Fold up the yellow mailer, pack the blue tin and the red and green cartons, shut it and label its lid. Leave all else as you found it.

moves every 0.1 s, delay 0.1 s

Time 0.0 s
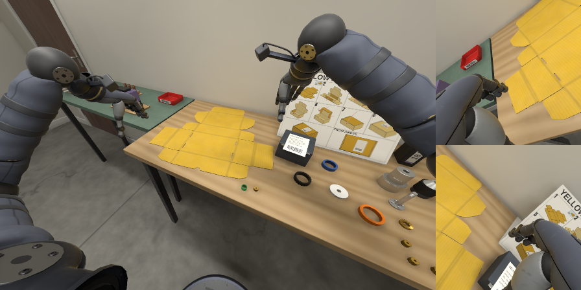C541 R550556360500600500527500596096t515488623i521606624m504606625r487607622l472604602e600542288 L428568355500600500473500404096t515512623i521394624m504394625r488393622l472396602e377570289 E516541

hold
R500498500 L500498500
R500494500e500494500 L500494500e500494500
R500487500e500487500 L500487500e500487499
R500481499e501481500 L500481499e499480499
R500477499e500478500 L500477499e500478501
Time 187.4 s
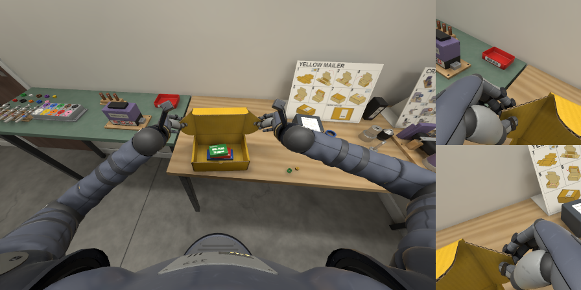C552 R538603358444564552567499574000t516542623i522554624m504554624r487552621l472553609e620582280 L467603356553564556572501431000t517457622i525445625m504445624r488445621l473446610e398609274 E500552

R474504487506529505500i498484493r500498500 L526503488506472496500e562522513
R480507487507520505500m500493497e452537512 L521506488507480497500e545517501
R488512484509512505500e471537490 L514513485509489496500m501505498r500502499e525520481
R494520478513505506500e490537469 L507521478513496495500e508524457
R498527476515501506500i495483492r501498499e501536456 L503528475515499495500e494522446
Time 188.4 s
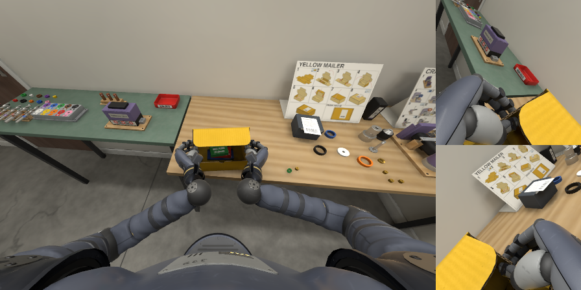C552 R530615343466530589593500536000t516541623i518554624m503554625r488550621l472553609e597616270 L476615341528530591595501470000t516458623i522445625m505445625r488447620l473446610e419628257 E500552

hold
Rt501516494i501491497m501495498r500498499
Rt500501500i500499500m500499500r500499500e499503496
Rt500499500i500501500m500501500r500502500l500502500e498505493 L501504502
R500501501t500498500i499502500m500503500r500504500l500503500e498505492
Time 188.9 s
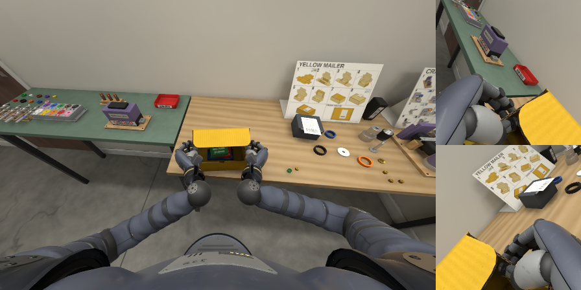C552 R530616343466530589593499536000t516540624i519555625m504554625r488550621l472553609e597616270 L476615341528530591595501470000t516458623i522445625m505445625r488447620l473446610e419628257 E500552

Rt500497499i499503499m500503499r500505500l500504500e499504493
Rr500503500
Rm500501500
hold
Rt500496501i501504501m500504501r500508500l500507500
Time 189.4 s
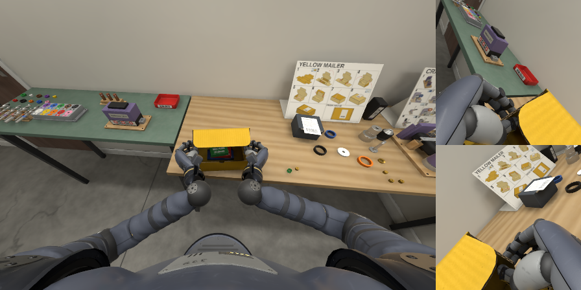C552 R530616342465531588593500537007t516537623i518559624m503558625r488554621l472557609e597618267 L476615341529530591595501470000t516458623i522445625m505445625r488447620l473446610e419628256 E500552

Rt499495501i502505501m500504500r500508501e499503496
R501500500t499492501i503507501m500507500r500509501l500508500
R501500499i502503501r500506501l500506500e497505491
R501500498t500493500i501504500m500506500r499507500l500507500e497506489
R501501497e497506489
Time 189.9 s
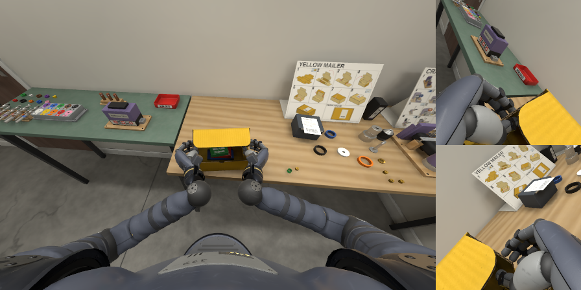C552 R530616342465531588593500537021t515529624i520565625m503565625r488565622l473567609e596619265 L476615341529530591595500470000t516458623i522445625m505445625r488447620l473446610e419628256 E500552

R501500496t500494500i500505500m501505500r500506500l500506500e499504491
R501501495
R503499495501496499500t500496500i500505500m500504500r500504500l500504500
R507498496502487498500t500497501
R511496497502481496500t500497501i500503500m500503500r500503500l500503500
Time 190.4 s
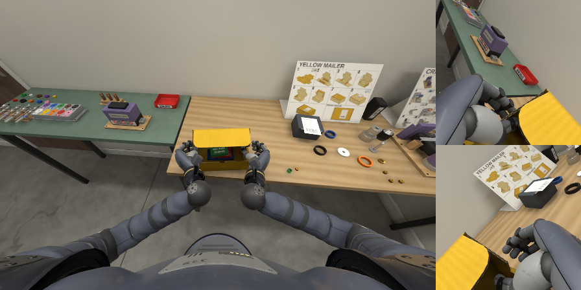C552 R531615339461530587591499541034t515522624i521571625m504571625r488572622l473574609e597620260 L476615341529530591595500470000t516458623i522445624m505445625r488447620l473446610e420628256 E500552

R514494497501480494500
R517491497501481490500t500497500i500503500m500503500r500503500l500503500
R521487497502483484500e545450495
R524485497502486481500t500497500i500503500m500503500r500503500l500503500e540448495
R523484499502489480500e531452494
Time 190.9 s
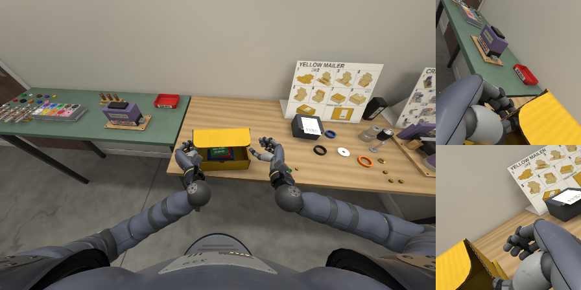C552 R539610337441538571570481568042t515518625i521575625m504575625r488576622l473578609e621600256 L476615341529530591595501470000t516458623i522445625m505445625r488447620l473446610e419628256 E500552

R518484502501491481500t500497500i500503500m500503500r500503500l500503500
R512486507500493481500
R507486514499493481500t500497500i500503500m500503500r500503500l500502500
R502482519498493479500 Lt501474486m500507496r500502499
R497475522497494476500t501497500i500503500m500503500r500503500l500503500
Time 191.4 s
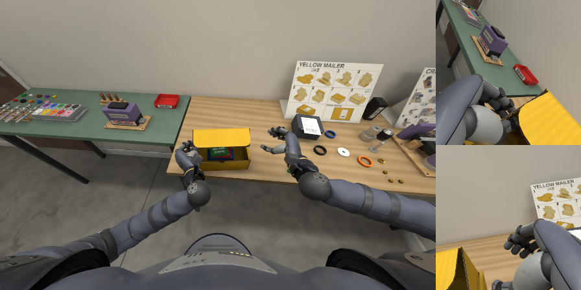C552 R547603340448558562548460578049t514515625i521579625m504579625r488580622l473581609e632581255 L476615341529530591595501470000t516458623i522445625m505445625r488447620l473446610e419628257 E500552

R493466522496493473500
R491463518495493474500t500497500i500503500m500502500r500502500l500503500
R490468510494493478500t500498500e490484535
R488475502493494483500t500498500m500502500r500502500
R486481496491495486500
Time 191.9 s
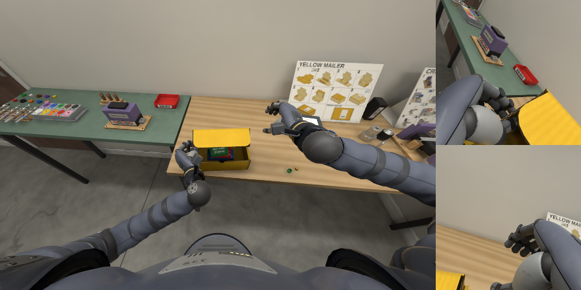C552 R543587347471581552518452586056t515511625i521582625m504582625r487582622l473585609e629574271 L476615341529530591595500470000t516458623i522445624m505445624r488447620l473446610e419628256 E500552

R483487490487495488500t500499500i500501500l500501500
R480493487482495490500
R476497491477496491500t500499500i500501500m500501500r500501500l500501500
R471500500473496490500
R468501507472495490500t500499500i500501500m500501500r500501500l500501500
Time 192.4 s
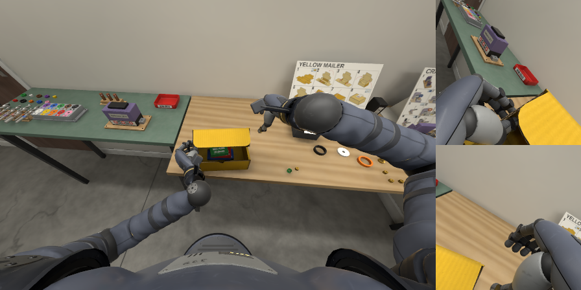C552 R533583342486596522503478598058t515510625i521583625m504584625r487584622l473586609e618569290 L476615341528530591595501470000t516458623i522445624m505445624r488447620l473446610e419628257 E500552

R469502508474495491500t500499500
R471503507478496493500t500499500i500501500m500501500r500501500e459485531
R472505506482497495500e465480524
R470509506488498496500e472481518
R466514506493499498500e472484515
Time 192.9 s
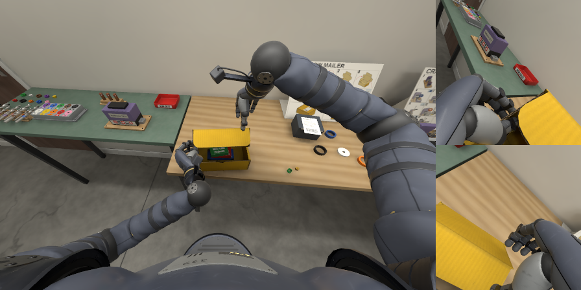C552 R518584343500598480495519598060t515509625i521584625m504585625r487585622l473587609e595560310 L476615341529530591595500470000t516458623i522445624m505445624r488447620l473446610e419628256 E500552

R466518505e474492512
R473520504
R483522503
R492524502
R498521501502500500500t500502500i500499500m500499500r500497500l500497500
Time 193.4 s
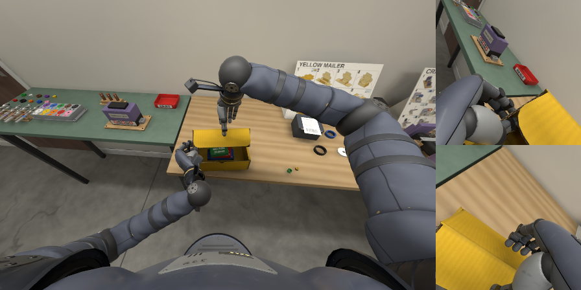C552 R504595345501597476495524597061t515509625i521584625m504585625r487585622l473587609e583558315 L476615341529530591595500470000t516459623i522445624m505445624r488447620l473446610e420628256 E500552

R500513501506500500500t500510499i500494500m500497500
R500507500509500501500t500504500i500495500m500495500r500495500l500495500
R501505500511500501500t500499500i500496500m500495500r500496500
R501506501513500501500t501505500i500498500m500499500r500495500l500496500
R500507501514500500500
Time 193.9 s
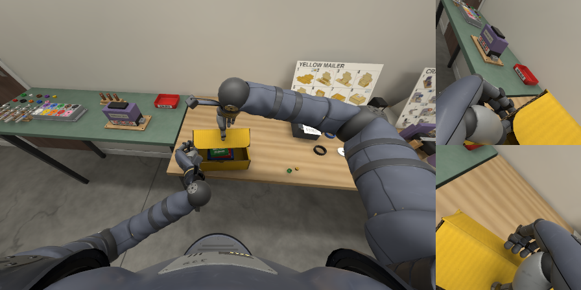C552 R504600345500600490495510599053t515512624i521579625m504580625r487580622l473582609e585562315 L476615341529530591595500470000t516459623i522445624m505445624r488447620l473446610e419628257 E500552

R500508500515500500500t500509499i500497500m500499500r500496500l500496500
R501507501516500501500i500497500r500496500l500496500
R501507501516500501500t501506500i500496500m500497500l500496500
R500507502514500501500t501505500m500497500r500497500l500497500
R500507502510500501500m500498500e500502499
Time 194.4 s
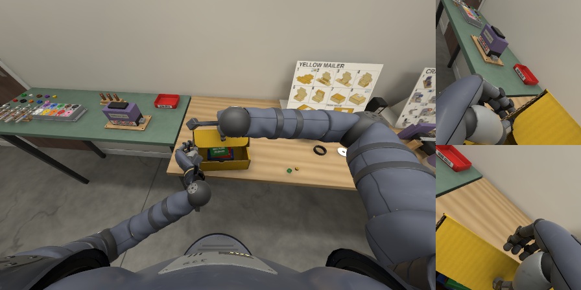C552 R504603346499598518495482598043t515519624i521575625m504578625r487575622l473576609e587566313 L476615341529530591595500470000t516458623i522445624m505445624r488447620l473446610e419628257 E500552

R500505503505500500500e501500500
hold
Rt500503500
hold
hold
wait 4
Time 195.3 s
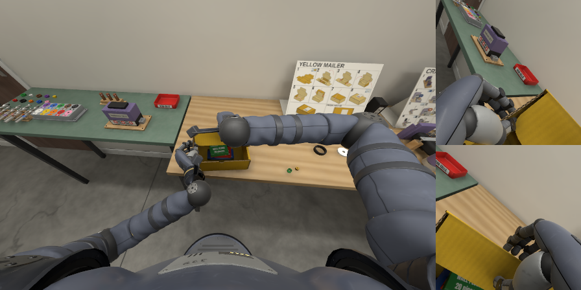C552 R504603346498597525494475597040t515520624i521574625m504577625r487573622l473575609e587566313 L476615341529530591595500470000t516459623i521445625m504445625r488447620l473446610e419628257 E500552

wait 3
Lt501483493i498511496m500504499
Lt500497499i500502499m500501500r500501500
Rt501506500i500496500m500497500r500499500l500499500 Lt500501500i500499500m500499500r500499500l500499500
Rr500496500l500496500 L500503501t500502500i501498500m500497500r500497500l500497500
Rt501506499 L500502501499501500500i500498500
Rr500498500
Lt500503500i500497500m500497500r500496500l500496500
Rt500502500 Li500497500r500497500
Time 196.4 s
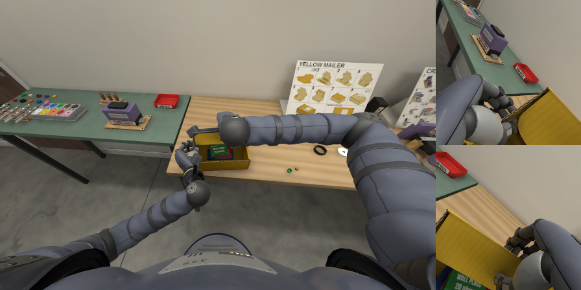C552 R504604346498597525494475597034t515524624i521571625m504574625r487570622l473572609e587566313 L476615341530531590595500469004t516461623i522442625m504442625r488445620l473443610e419628256 E500552

Rt500505500i500497500m500497500r500497500l500498500 Lt500504500r500496500l500497500
Lt499504500m500498500r500496501l500494500
Ri500496499 L499500500t499507501i500496500m500495500r500493501l500493500
L499500499l500493500
Ri500497499r500498499 L500500498t500507501i499494500m500494500r500493501l500493500
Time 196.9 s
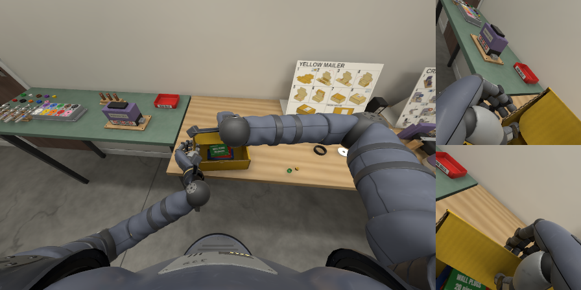C552 R504603346498597525494475597031t515524624i521570625m504571625r487569622l473570609e587566313 L476615340530531590595500469016t515468623i522437625m504437625r488437621l473435610e419628256 E500552

L500500496t500505501i499496501
L500500495t500507501i499494501m500494501r500494500l500494500
Rr500499500 L499500495t500505500
Rt501503499i500498500 L499499494500503501500t500505500i500495500m500495500r500495500l500496500
Ri500499500 L496497493501511502500
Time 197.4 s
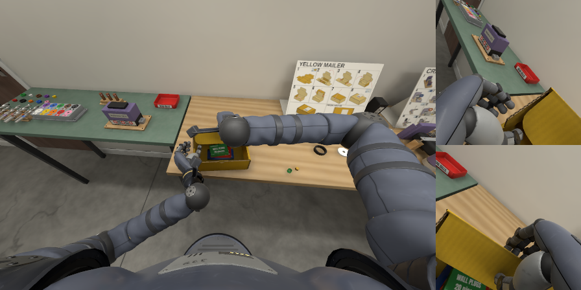C552 R504603346498597525494475597031t515525624i521570625m504571625r487569622l473570609e587566313 L475615338530531590595500468032t515477625i521430626m504429626r488429621l473427610e418628255 E500552

Rt500502500 L493495492502518505500t500503500i500497500m500497500r500497500l500497500
L489493493501519508500
Rt500503500 L485490493501517512500t500504500i500497500m500497500r500497500l500496500e451469499
L479485494501516517500e448461502
Rt501502500 L475485496500514521500t500504500i500496500m500497500r500496500l500497500e449456502
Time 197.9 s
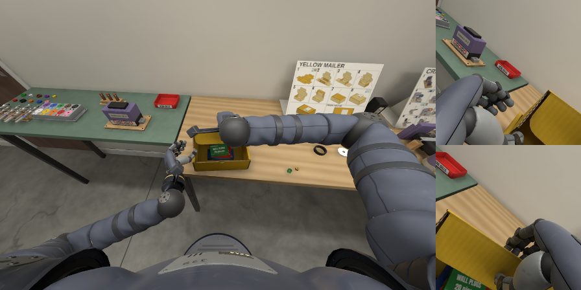C552 R504604346498597525494475597032t515524624i521570625m504571625r487569622l473570609e587566313 L471612334550536579581514443041t515481624i521425626m504425625r488425621l473422610e398618252 E500552

Rt500501500i500499500m500501500 L475490501500512522500
R501503499502501500500r500499500 L479495507499512521500t500503500i500497500m500496500r500497500l500497500
R501508496506501500500t500501500i500499500m500499500r500499500 L484498511497516521500i500498500m500497500r500498500
R501512492510500500500t501500500i500500499r500501500 L488497511494520522500t500504500i500496500m500496500r500497500l500496500
R501514489512500500500t500501500i500500499r500500499 L489495508492523523500i500497500r500497500
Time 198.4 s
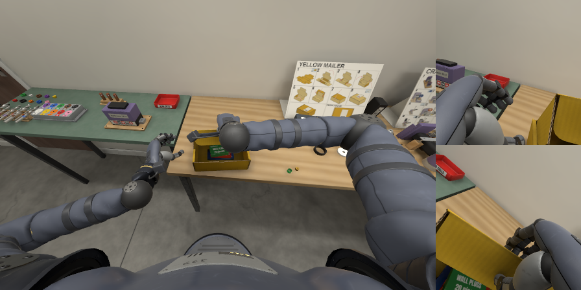C552 R504605345498595531495469595033t515523624i521570625m504571625r487569622l473570609e587567313 L460609335551558563551539423049t515485624i521421626m504421625r488421621l473418610e376595253 E500552

R501516489512500501500t501500500i500501500m500499500r500501500l500501500 L490491503491523524500t500504500i500496500m500496500r500496500l500496500
R500517489512500501500t500501500m500500499 L491489498491523524500
R500518489512500500500t500499500i500501501m500501500r500501500l500502500 L493488495491523524500t501504500i500496500m500496500r500496500l500497500
R500518490512501500500e493514499 L494490494491523524500
R500517491511501500500t500499499i500501500m500501500r500501500l500502500 L494493495491524524500t500504500i500496500m500497500r500496500l500497499
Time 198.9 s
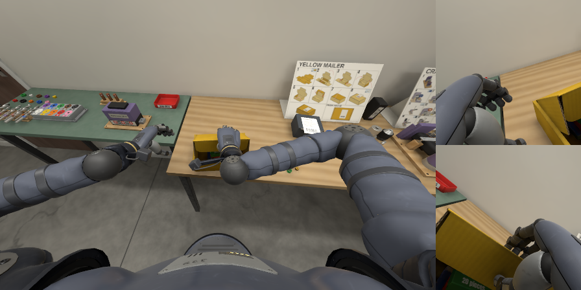C552 R504612340497586551495449586036t515521625i521573626m504572625r487571622l473571609e586575311 L455605334539586532497536407060t515490624i521416626m504416625r488415621l473412610e366570255 E500552

R500517492509500500500m500501500r500501500 L494495499491524524500
R500516493508500500500t501500500i500501500m500501500r500501500l500502500 L495496502492523523500t500503500i500497500m500497500r500497500l500497499
R501513495506500501500m500501500l500501500 L496498502492521521500l500499500
R501510496502500500500t501497500i500503499m500503500r501507500l500507500 L497498502493517516500
R504505496492500499500i500503499m500504500 L498499501496509509500t500501500l499500500
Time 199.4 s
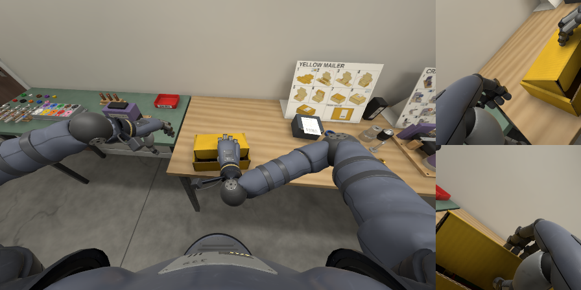C552 R504618336496577563496436577042t515518624i521575626m504575625r487573622l473573609e583581310 L451603333508599508450511414067t515494625i521412626m504412625r488411621l473409609e367564262 E500552

R505502496484500499500t501494500i500506499m500506500r501509499l500507500e509493499
R505500495480501499500t500495500m500505500r500504500l499505500e510490501 Ll500499500
R503499493479501499500t500494500i500505500m500506500r500503500l500505500e507491501
R502499494480500499500t499497500l500504500
R501502494482500499500i500502500r500502500l500503500
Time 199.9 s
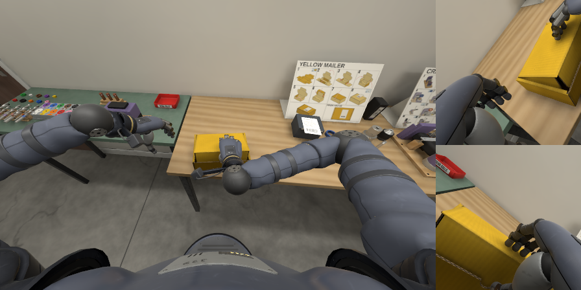C552 R506619332498593538496462592060t516511624i521585625m504586625r488583622l473584609e586579309 L450602333504600506446507416068t515495625i521412626m504412625r488411621l473409609e368564266 E500552

R501509492482500499500
R501514491483500499500i500499501m500497500
R500517493488500500500i500498501m500495500
R500515497493500500500i500498500m500494499
Ri500498500m500493500
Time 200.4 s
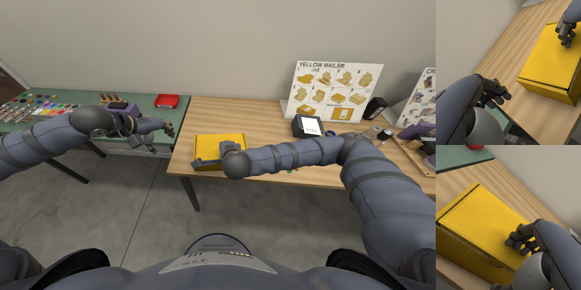C552 R506625328499599512495488599062t515510624i521585626m504588625r488584622l473586609e588579308 L450603333504600506446507416068t515495625i521412626m504412625r488411621l473409609e368564266 E500552

Rm500494500
Ri500498500
R501501499m500496500
Rm500496500
hold
R500497500e500496502
R501485500e500489504
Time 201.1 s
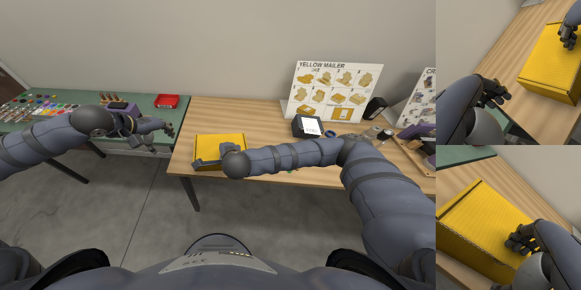C552 R506626328499599511495489599058t515510624i521583625m504583625r488584622l473586609e588580308 L450603333504600506446507416068t515495625i521412626m504412625r488411621l473409609e368564266 E500552

R503476501501500500500m500500501r500499500e501486504
R507477502502501500500m500502500
R515484503503501500500t500501500i500499500l500499500
R524489506505501500500
R534493508507502500500t500502500m500499500r500498500l500498500
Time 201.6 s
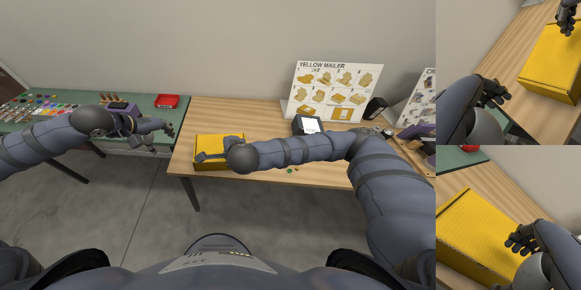C552 R511616329500599514496486599057t515510624i521583625m504582625r488583622l473585609e591575309 L450603333504600506446507416068t515495625i521412626m504412625r488411621l473409609e368564266 E500552

R545497510509503499500t500508500i500496500m500497500e542491476
R554499511511504499500t500501500i500499500m500500501r500497500l500497500e548490467
R558500512512504499500t500509500i500495500m500498500e551490459
R559501512512504499500t500501500i500498500e550491452
R560501513512504499500t500505500i500497500r500497500l500498500e544489448
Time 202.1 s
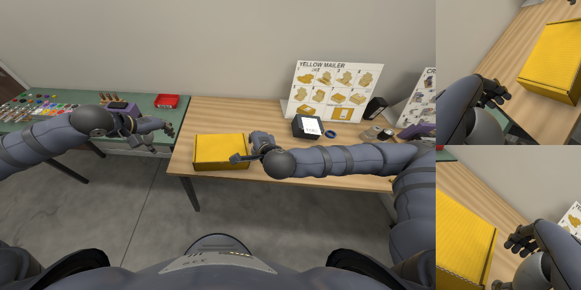C552 R537615336502595532501468595048t515517624i521579625m504580626r488580622l473582609e614570294 L450602333504600506446507416068t515495625i521412626m504412625r488411621l473409609e368564266 E500552

R560501513512504499500t500499500m500498500r500498500e537488447
R560501514512504499500t500504500i500498500r500496500l500497500e532487447
R560501514512504499500t501512498i500493499m500496499r500496500l499496500e525487450
R560501513512504499500t500502500i500497500m500496500
R559502513512504499500t500506499i500496500r500496500l500496500
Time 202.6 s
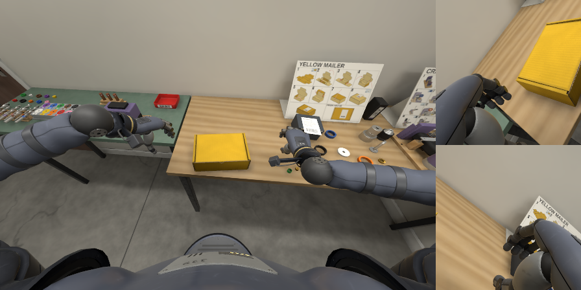C552 R569615344507586551507448585036t516524624i521574625m504577625r488576622l473578609e633563267 L450602333504600506446507416068t515495625i521412626m504412625r488411621l473409609e368564266 E500552

R559501514513504499500t499496501i500500501m500499501r500498500l500498500
R559501514513504499500t500499500r500497500l500497500
R558502513512504499500t500507499i500496499m500497499
R553502512511504499500t500501501i500497500m500495500r500497500l500498500
R542501510509503499500t500505499i500496499m500498499
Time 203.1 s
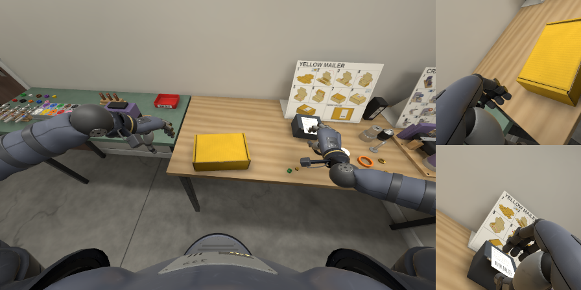C552 R600615352512572568512431571031t515526624i521571625m504573625r488572622l472574609e638559249 L450602333504600506446507416068t515495625i521412626m504412625r488411621l473409609e368564266 E500552

R528500507506502500500t500496501i500500501m500499501l500499500
R513499503m500499500
Ri500501500
hold
hold
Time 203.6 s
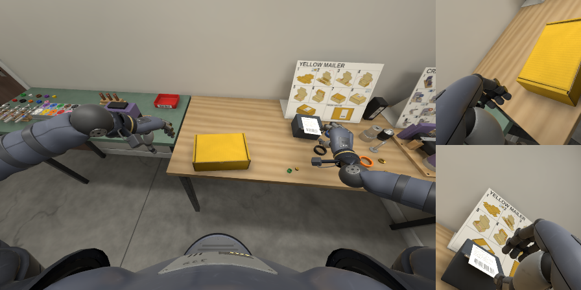C552 R610615354514567573513426566031t515524624i521570625m504570625r488570622l472573609e638558247 L450602333504600506446507416068t515495625i521412626m504412625r488411621l473409609e368564266 E500552

hold
R503510511
R505520521
R506524527e493515528
R506522528e492513528
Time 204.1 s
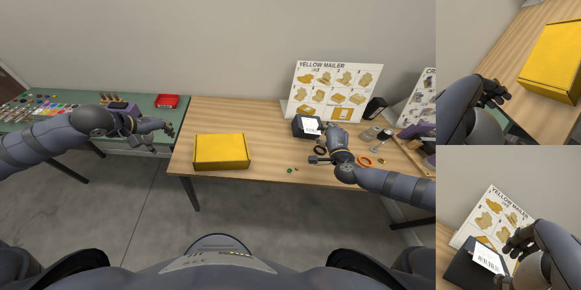C552 R611621360514567573513426566032t515524625i521570625m504570625r488570622l472573609e638561252 L450602333504600506446507416068t515495625i521412626m504412625r488411621l473409609e368564266 E500552

R506517527
R505513523
R502507514
hold
hold
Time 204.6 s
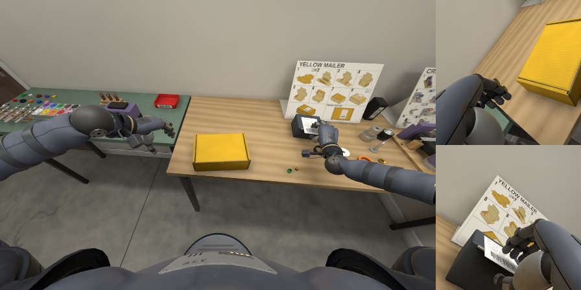C552 R613628371514567573513426566032t515524625i521570625m504570625r488570622l472573609e634567263 L450603333504600506446507416068t515495625i521412626m504412625r488411621l473409609e368564266 E500552

Rt500505500i500497500m500496500r500496500l500496500
Ri500496500m500495500r500495500l500495500
Rt500505500m500495500r500495500l500495500
Rt500505500i500496500m500495500r500495500l500495500
Rt500504500i500496500m500495500r500495500l500495500
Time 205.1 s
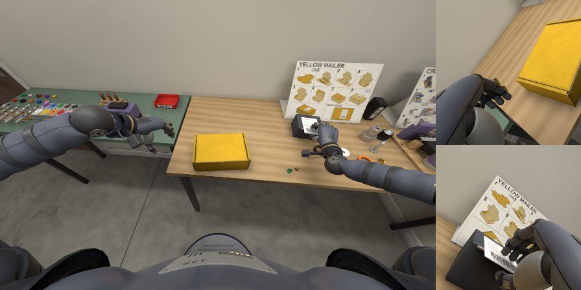C552 R614628371514567573513426566022t515529625i521566625m504565625r488565622l472568609e634567263 L450603333504600506446507416068t515495625i521412626m504412625r488411621l473409609e368564266 E500552

Rt500504500i500496500m500495500r500495500l500495500
Rt500505500i500496500m500495500r500495500l500495500
Rt500505500i500496500m500495500r500495500l500495500
Rt500505500i500496500m500495500r500495500l500495500
Rt500505500i500496500m500499500r500495500l500495500
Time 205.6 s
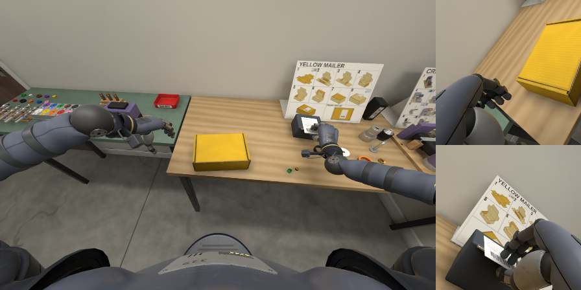C552 R614628371514567573513426566010t515535625i521560625m504559626r488557622l472560609e634567263 L450603333504600506446507416068t515495625i521412626m504412625r488411621l473409609e368564266 E500552

Rt500506499i500496500m500500499r500495500l500495500
R501501501t500501499i500496500r500496500l500495500
Rt500505498i500499499m500498499r500498499l500498500
R501502501500500500500t501509497i500497498m500496499r500497499
Ri500498499
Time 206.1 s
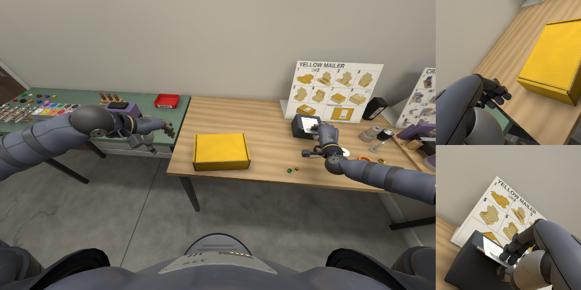C552 R614627371514567573513425565006t515537624i521557625m504558625r488554622l472554609e634567263 L450603333504600506446507416068t515495625i521412626m504412625r488411621l473409609e368564266 E500552

Rr500497499
Ri500497499r500496498
Rt500506498i500496498m500496498r501495498
Rt500507498i499495498
Rt501508497m500496498
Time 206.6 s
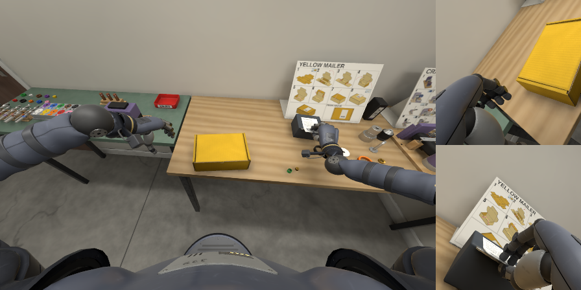C552 R614627371514566574512425565001t515540623i521556624m504557625r487554622l472554609e634567263 L450603333504600506446507416068t515495625i521412626m504412625r488411621l473409609e368564266 E500552

Rt501509497
Rt501510497i500495498m500495498
Rt501510497i500494498r500495498
R501501500t501511496i500493498
R500491499t501512496m501494498
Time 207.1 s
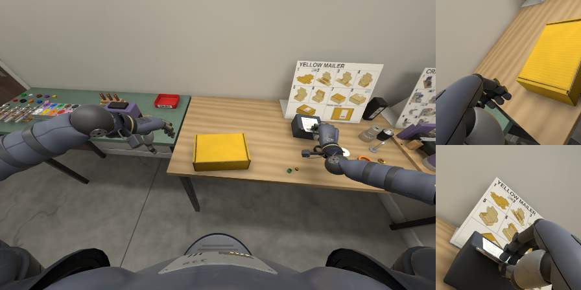C552 R614627371514566574512425565000t515542623i521556624m503557625r487554622l472554609e634567263 L450603333504600506446507416068t515495625i521412626m504412625r488411621l473409609e368564266 E500552

R500479496t501511496r501494497
R499470492i500493497r501495498
R498467489i499492497r500500501l500499500
R497467489m500495498r500502501
R497469490r500501501
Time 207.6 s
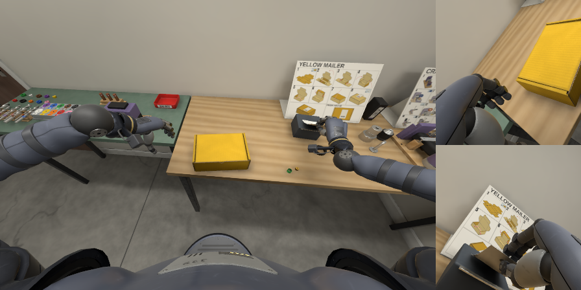C552 R613614368514567573513425565000t515544623i521555625m504555625r488549621l472554609e636562257 L450602333504600506446507416068t515495625i521412626m504412625r488411621l473409609e368564266 E500552

R498470490
R494472490
R475484489503498501500
R453497489505497502500
R440505489506496502500e495511524
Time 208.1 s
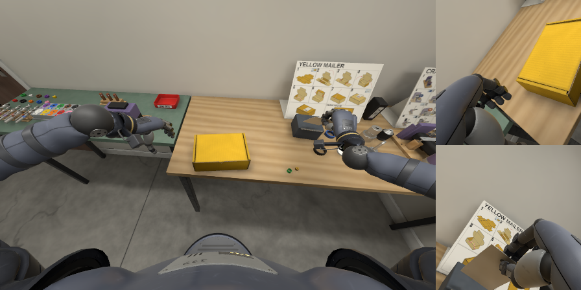C552 R606602362512565575513424564000t515544623i520555625m504554625r488550621l472553609e638557249 L450602333504600506446507416068t515495625i521412626m504412625r488411621l473409609e368564266 E500552

R435506489507496502500
R434505488508496502500
R434506487507496502500
R435506487507496503500e478529541
R434506487507496503500e474531542
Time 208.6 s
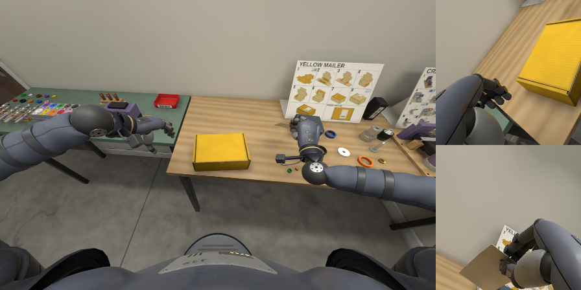C552 R571604356505555583512417554000t515544623i520555625m504554625r488550621l472553609e633566265 L450602333504600506446507416068t515495625i521412626m504412625r488411621l473409609e368564266 E500552

R434506488507496502500e468534541
R434506488507496502500e462537538
R435506488508496502500e457537535
R435506487508496502500e453536532
R435505488507496502500t500509497i500491497m500495497e449534528
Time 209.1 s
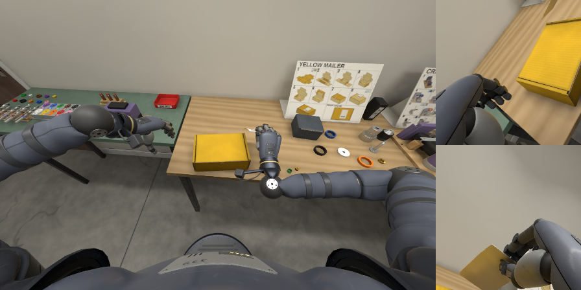C552 R536607349496543590512411543000t515544623i520555625m504554625r488550621l472553609e615585285 L450603333504600506446507416068t515495625i521412626m504412625r488411621l473409609e368564266 E500552

R437505488506496502500e449530522
R448504490505496502500e456523515
R462503493504497502500e468520505
R481502496
R494501498501499500500
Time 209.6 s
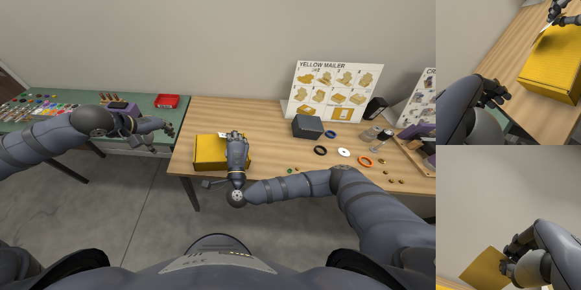C552 R509609344490534593513407535000t515543623i520554625m503553624r488550621l472553609e591599295 L450603333504600506446507416068t515495625i521412626m504412625r488411621l473409609e368564266 E500552

R501500500
hold
hold
hold
R500500500500500498500 L513502509500507501500t500498500m500501500r500502500l500503501
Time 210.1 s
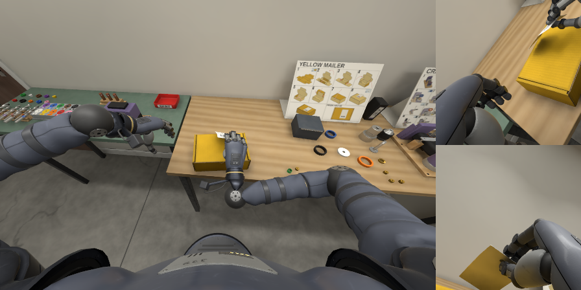C552 R509609344489534593512407535000t515543623i520554625m503553624r488550621l472553609e590600295 L450602333504600506446507416068t515495625i521412626m504412625r488411621l473409609e368564266 E500552

R499500500501499496500 L527505519499514502500t501490500i500505500m500503500r500505500l500506501e517509534
R499501501501498494500 L538507528498519502500t500496500i500504500m500505500r500505500e528511547
R500501501500498493500 L544508533498522502500t500496500i500507500m500505500r500505500l500504500e534511550
R499500500500498492500 L546509533498524503500t499497500m500505500r500505500l499503499
R499499500501498493500 L545508532498523503500i500504500m500505500r500505500l499503500
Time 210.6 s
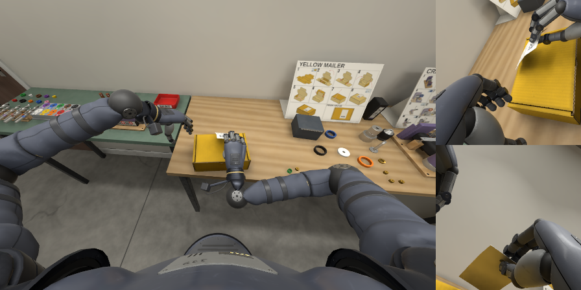C552 R508609344490534593503406535000t515543623i520554625m503553624r488550621l472553609e591599295 L467606345502600502423503436057t515489625i521417626m504417625r488417621l473416610e378568283 E500552

R499500500501498493500 L539507528499520502500t500496500i500505500m500505500r500505500l500504500
R499502499500498494500 L533506522499516501500t500496500i500505500m500505500r500505500l500505500
R499509498 L525507513500509501500t500496500i500505500m500504500
R499517496 L520508504t500498500i500502500m500501500
R500521492 L517509500t501490498i500506499m500503499
